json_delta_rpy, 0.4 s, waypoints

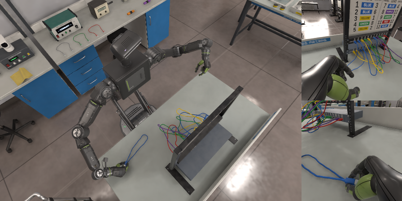R 402 -411 25, -28 57 -77, 90 44 0, 1, tips 16 36 124, 17 59 125, 7 44 64, -9 41 57, -21 41 51. L 331 418 285, -11 -63 -77, -99 17 0, 15, tips 15 -26 124, 15 -67 125, 6 -44 74, -10 -40 66, -21 -39 59. Base. Camera 736 -361 1322, -40 30 -87, 67 74 -6

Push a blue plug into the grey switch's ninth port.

{"right": {"position": {"x": -27.7, "y": -3.3, "z": 5.9}, "rotation": {"roll": -0.3, "pitch": -0.4, "yaw": -13.0}, "grip": 0.00, "thumb": {"thumb_x": 1.8, "thumb_y": 16.4, "thumb_z": -5.6}, "index": {"index_x": 2.2, "index_y": -15.8, "index_z": -5.9}, "middle": {"middle_x": 0.0, "middle_y": 1.0, "middle_z": -1.7}, "ring": {"ring_x": -0.7, "ring_y": 2.5, "ring_z": -1.6}, "little": {"little_x": 0.3, "little_y": 0.0, "little_z": -0.2}}, "left": {"position": {"x": -0.5, "y": -0.3, "z": 0.3}, "rotation": {"roll": -0.1, "pitch": 0.0, "yaw": 0.2}, "thumb": {"thumb_x": -0.1, "thumb_y": -0.3, "thumb_z": -0.1}, "index": {"index_x": 0.1, "index_y": -1.0, "index_z": 0.8}, "middle": {"middle_x": -0.1, "middle_y": -0.1, "middle_z": 0.0}, "little": {"little_x": -0.7, "little_y": -0.1, "little_z": -0.5}}, "base": {"forward": 0.0, "left": 0.2, "turn_left": 0.0}}
